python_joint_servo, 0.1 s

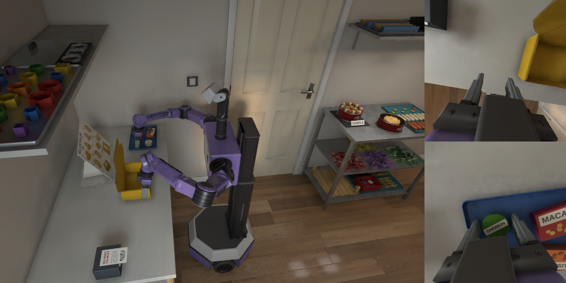R joints 75 60 106 82 -72 -97 46, 602 -386 800, 20 1 -98, 9 -100 1, 70. L joints 141 57 54 114 -43 -98 82, 483 249 963, 21 3 -98, 6 -100 -2, 50. Torso joints 618. Base. Camera 286 1229 2019, -12 -79 -60, -99 12 4
right.servo_j([1.307, 1.041, 1.855, 1.431, -1.257, -1.695, 0.799])
right.gripper.move(0.070)
left.servo_j([2.468, 0.986, 0.941, 1.991, -0.759, -1.708, 1.438])
left.gripper.move(0.050)
torso.move(0.618)
base.move(0.000, 0.000, 0.000)

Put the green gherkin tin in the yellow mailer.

right.servo_j([1.305, 1.045, 1.856, 1.433, -1.257, -1.685, 0.792])
right.gripper.move(0.067)
